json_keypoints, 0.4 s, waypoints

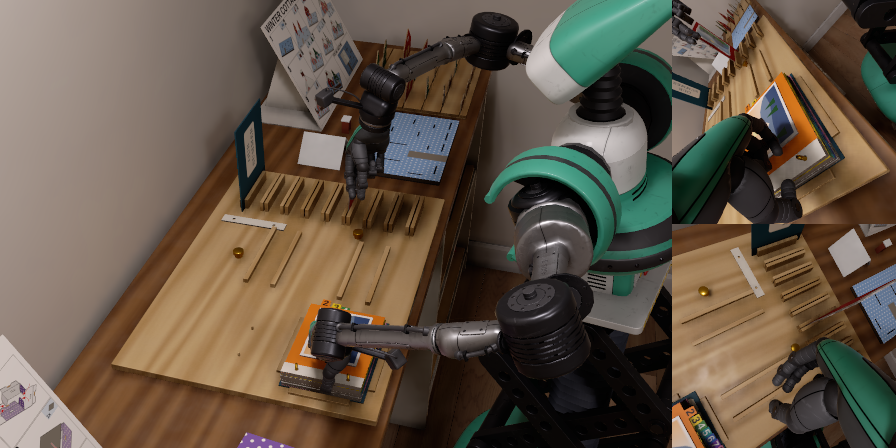R 436 100 996, -27 46 -84, 61 -59 -52, 15, tips 15 32 124, 24 62 126, 6 62 125, -10 40 66, -21 39 60. L 309 413 855, 19 7 -98, -29 96 1, 18, tips 17 -24 107, 17 -69 108, 6 -44 69, -10 -42 60, -21 -39 55. Base. Camera -207 1284 1923, 41 -69 -60, -86 -51 0
{"right": {"points": [468.4, 44.2, 1096.8, 425.0, 110.1, 1004.8, 446.3, 89.4, 986.5], "thumb": [14.9, 31.8, 124.5], "index": [23.8, 61.7, 125.5], "middle": [6.2, 61.8, 125.1], "ring": [-9.8, 39.8, 65.6], "little": [-21.0, 38.9, 59.5]}, "left": {"points": [286.4, 405.4, 973.0, 303.6, 431.7, 855.6, 314.7, 395.3, 855.3], "thumb": [16.6, -23.5, 106.9], "index": [16.9, -69.4, 108.2], "middle": [6.5, -43.8, 68.9], "ring": [-10.3, -41.9, 60.5], "little": [-21.4, -39.4, 55.0]}, "base": [0.0, 0.0, 0.000]}

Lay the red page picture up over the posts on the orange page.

{"right": {"points": [503.6, -5.8, 1146.1, 460.9, 32.2, 1039.1, 491.5, 20.1, 1028.2], "thumb": [14.5, 31.4, 124.5], "index": [23.7, 61.7, 125.5], "middle": [6.1, 62.0, 125.5], "ring": [-9.8, 39.9, 65.4], "little": [-20.9, 39.6, 58.6]}, "left": {"points": [354.1, 346.7, 1004.9, 370.9, 371.9, 887.2, 382.1, 335.1, 887.2], "thumb": [16.6, -23.1, 106.9], "index": [16.8, -69.9, 108.1], "middle": [6.5, -43.8, 74.1], "ring": [-10.2, -41.4, 64.4], "little": [-21.2, -38.9, 58.6]}, "base": [0.0, -0.1, 0.000]}
